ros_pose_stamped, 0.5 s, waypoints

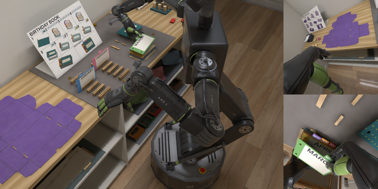R 326 -408 878, -82 56 -13, 5 -15 -99, 0, tips 16 42 124, 21 53 126, 4 52 124, -13 51 121, -28 49 109. L 402 390 1098, 0 0 -100, -100 0 0, 96, tips 15 12 123, 21 -106 124, 4 -106 125, -13 -107 122, -28 -104 102. Base. Camera 274 1145 1990, 2 -69 -73, -100 -2 -2
right_pose: {position: {x: 0.3263, y: -0.4079, z: 0.8777}, orientation: {x: -0.681, y: -0.316, z: 0.335, w: 0.570}}
right_gripper: {position: 0.0000}
right_thumb: {thumb_x: 0.0160, thumb_y: 0.0416, thumb_z: 0.1237}
right_index: {index_x: 0.0215, index_y: 0.0527, index_z: 0.1262}
right_middle: {middle_x: 0.0041, middle_y: 0.0521, middle_z: 0.1242}
right_ring: {ring_x: -0.0128, ring_y: 0.0509, ring_z: 0.1213}
right_little: {little_x: -0.0278, little_y: 0.0492, little_z: 0.1093}
left_pose: {position: {x: 0.4019, y: 0.3895, z: 1.0983}, orientation: {x: 0.708, y: -0.706, z: 0.002, w: 0.001}}
left_gripper: {position: 0.0960}
left_thumb: {thumb_x: 0.0151, thumb_y: 0.0120, thumb_z: 0.1231}
left_index: {index_x: 0.0211, index_y: -0.1057, index_z: 0.1242}
left_middle: {middle_x: 0.0040, middle_y: -0.1062, middle_z: 0.1253}
left_ring: {ring_x: -0.0125, ring_y: -0.1069, ring_z: 0.1215}
left_little: {little_x: -0.0281, little_y: -0.1044, little_z: 0.1022}
base: {forward: 0.0000, left: 0.0000, turn_left: 0.000}

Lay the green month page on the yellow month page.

right_pose: {position: {x: 0.3262, y: -0.4076, z: 0.8720}, orientation: {x: -0.682, y: -0.310, z: 0.336, w: 0.572}}
right_thumb: {thumb_x: 0.0180, thumb_y: 0.0726, thumb_z: 0.1067}
right_index: {index_x: 0.0185, index_y: 0.0287, index_z: 0.1142}
right_middle: {middle_x: 0.0046, middle_y: 0.0455, middle_z: 0.1209}
right_ring: {ring_x: -0.0116, ring_y: 0.0477, ring_z: 0.1198}
right_little: {little_x: -0.0277, little_y: 0.0492, little_z: 0.1093}
left_pose: {position: {x: 0.4024, y: 0.3896, z: 1.0981}, orientation: {x: 0.708, y: -0.706, z: 0.002, w: 0.002}}
base: {forward: 0.0000, left: 0.0002, turn_left: 0.000}
